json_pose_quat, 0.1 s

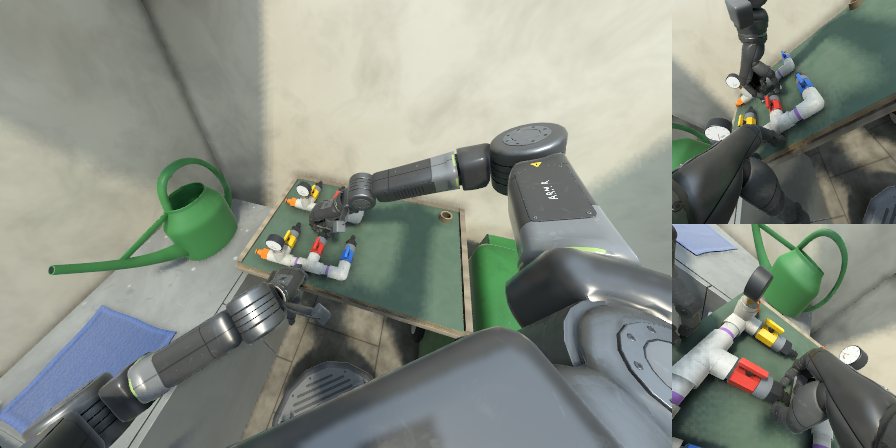R 488 -146 44, 2 -2 -100, 68 73 0, 15, tips 14 26 124, 15 68 125, 7 43 73, -10 41 62, -21 39 58. L 313 -17 44, 1 0 -100, -88 48 -1, 96, tips 15 12 123, 24 -104 125, 6 -107 125, -10 -40 66, -21 -39 60. Base. Head -20 49. Camera 66 -29 600, 61 -23 -76, -35 -94 0
{"right": {"position": [0.488, -0.146, 0.044], "rotation": [0.010, 0.366, 0.931, -0.005], "gripper": 0.015, "thumb": [0.014, 0.026, 0.124], "index": [0.015, 0.068, 0.125], "middle": [0.007, 0.043, 0.073], "ring": [-0.010, 0.041, 0.062], "little": [-0.021, 0.039, 0.058]}, "left": {"position": [0.313, -0.017, 0.044], "rotation": [0.003, -0.511, 0.860, -0.004], "gripper": 0.096, "thumb": [0.015, 0.012, 0.123], "index": [0.024, -0.104, 0.125], "middle": [0.006, -0.107, 0.125], "ring": [-0.010, -0.040, 0.066], "little": [-0.021, -0.039, 0.060]}, "base": [0.000, 0.000, 0.000], "head": [-0.357, 0.863]}

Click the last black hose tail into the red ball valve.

{"right": {"position": [0.488, -0.149, 0.067], "gripper": 0.014, "thumb": [0.015, 0.027, 0.124], "index": [0.015, 0.067, 0.125], "middle": [0.006, 0.044, 0.074], "ring": [-0.010, 0.041, 0.064], "little": [-0.021, 0.039, 0.060]}, "left": {"position": [0.307, -0.009, 0.055], "index": [0.024, -0.106, 0.124], "middle": [0.006, -0.107, 0.126]}}
